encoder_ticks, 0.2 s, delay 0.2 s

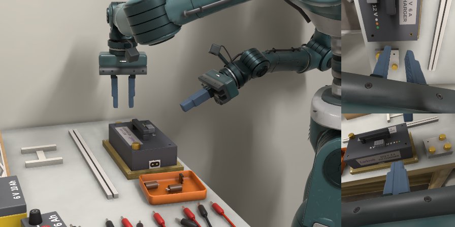R joints 7 30 -60 118 -9 -37 33, 362 27 99, 63 62 -46, 70 -71 1, 0. L joints 66 24 -81 81 -111 85 -5, 498 99 108, -1 -1 -100, 88 48 -1, 26. Torso joints 509. Base. Camera -40 1138 451, 35 -89 -30, -93 -38 3
2126,2390,1365,3393,1946,1622,2424,0,2800,2321,1123,2966,788,3017,1988,26,509,0,0,2048

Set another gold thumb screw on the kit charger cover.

2127,2390,1365,3392,1947,1623,2424,0,2803,2135,1168,2713,744,3014,2439,26,509,0,0,2048
